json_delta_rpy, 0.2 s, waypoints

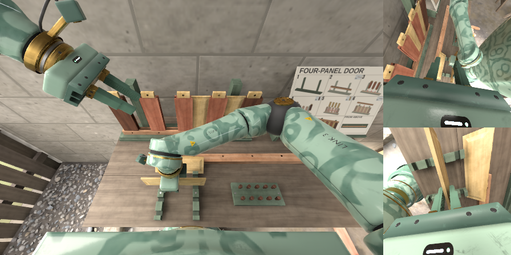R 285 61 125, 1 1 -100, 100 0 1, 13. L 371 135 410, 1 -70 -71, -100 0 -1, 33. Base. Head 0 51. Camera 143 0 604, 62 0 -78, 0 -100 0

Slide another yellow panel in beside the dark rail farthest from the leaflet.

{"right": {"position": {"x": 16.4, "y": -17.1, "z": 39.5}, "rotation": {"roll": 6.5, "pitch": 0.0, "yaw": 0.0}, "grip": 0.00}, "left": {"position": {"x": 0.5, "y": -1.7, "z": -0.4}}, "base": {"forward": 0.1, "left": 0.1, "turn_left": 0.0}, "head": {"pan": -0.2, "tilt": -0.1}}
